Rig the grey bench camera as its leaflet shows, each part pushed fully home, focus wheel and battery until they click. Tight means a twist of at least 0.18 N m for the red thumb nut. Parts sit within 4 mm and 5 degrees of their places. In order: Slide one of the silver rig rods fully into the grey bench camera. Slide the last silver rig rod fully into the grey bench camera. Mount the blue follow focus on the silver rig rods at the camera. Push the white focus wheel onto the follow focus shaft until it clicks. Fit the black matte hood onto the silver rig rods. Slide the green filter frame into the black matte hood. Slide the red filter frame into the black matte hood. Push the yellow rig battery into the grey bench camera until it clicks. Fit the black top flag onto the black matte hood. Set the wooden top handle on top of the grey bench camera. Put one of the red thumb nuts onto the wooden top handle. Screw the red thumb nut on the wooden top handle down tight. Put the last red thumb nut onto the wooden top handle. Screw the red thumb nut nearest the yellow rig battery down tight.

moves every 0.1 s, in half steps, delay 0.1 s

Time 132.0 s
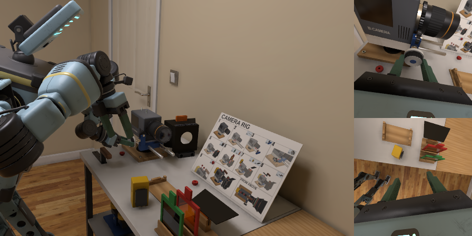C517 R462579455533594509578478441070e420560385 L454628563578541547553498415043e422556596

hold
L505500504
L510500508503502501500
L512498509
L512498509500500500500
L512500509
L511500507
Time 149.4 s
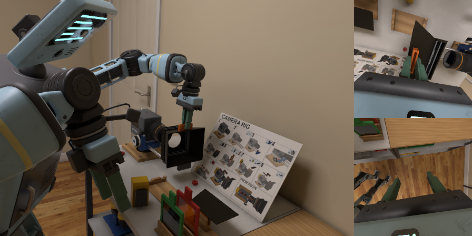C517 R475579371534594498557478421070e414559316 L512594527494600496446501584012e453539574

L496498505501500502500
hold
hold
hold
hold
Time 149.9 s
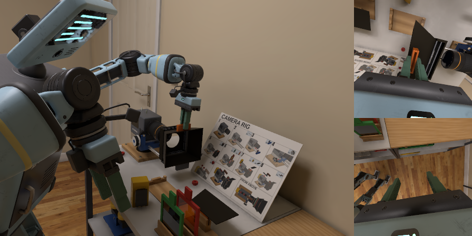C517 R475579371534594498557478421070e414559316 L511595528494600496446500584012e452540576

L500496500503500501500
hold
hold
hold
L494498506
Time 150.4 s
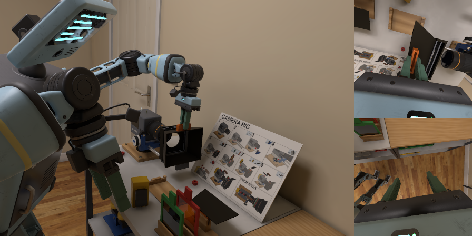C517 R475579371534594498557478421070e414559316 L511595528494600496446500584012e452540576

L489498512
L488496515
L491496515499500503500
L488498519
L487498520
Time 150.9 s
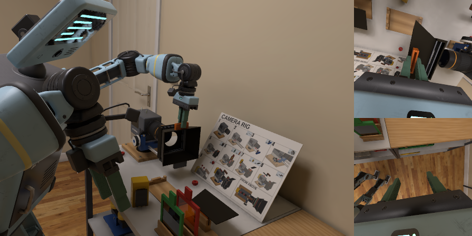C517 R475579371534594498557478421070e414559316 L509594531493600495446500584012e450541578

L490496514
hold
hold
hold
hold
